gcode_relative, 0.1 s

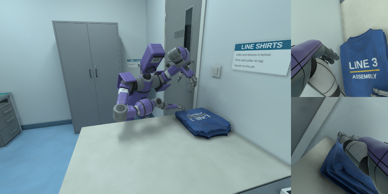R 374 101 843, 11 39 -91, 25 88 41, 24, tips 56 104 74, 27 142 98, 6 142 112, -16 128 112. L 484 77 1128, -35 37 -86, -92 -30 24, 96, tips 15 12 123, 21 -106 124, 4 -106 126, -12 -107 121. Base. Camera 1126 -679 1334, -80 52 -30, 55 83 -2

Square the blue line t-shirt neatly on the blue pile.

T1 G91 G1 X0.0 Y0.0 Z0.0 A0.0 B0.0 C0.0 S28.0
T1 M100 (middle) -0.4 3.0 -4.2
T1 M100 (ring) -0.2 1.2 -1.4
